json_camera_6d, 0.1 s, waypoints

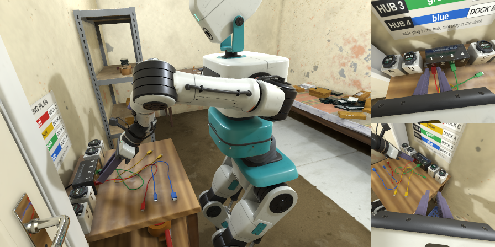R -268 -79 1005, -37 91 -20, -79 -19 58, 25. L -299 190 721, -63 76 15, -25 -38 89, 25. Base. Camera 511, -7 -91 -41
{"right": {"position": [-0.268, -0.079, 1.005], "rotation": [-0.491, -0.371, -0.788, -0.789, -0.195, 0.583], "gripper": 0.025}, "left": {"position": [-0.299, 0.190, 0.721], "rotation": [-0.737, -0.519, -0.432, -0.252, -0.382, 0.889], "gripper": 0.025}, "base": [0.000, 0.000, 0.000]}

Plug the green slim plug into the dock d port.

{"right": {"position": [-0.280, -0.035, 0.966], "rotation": [-0.713, -0.429, -0.554, -0.441, -0.340, 0.831], "gripper": 0.025}, "left": {"position": [-0.223, 0.161, 0.624], "rotation": [-0.759, -0.600, -0.251, 0.025, -0.413, 0.910], "gripper": 0.025}, "base": [0.000, 0.000, 0.000]}
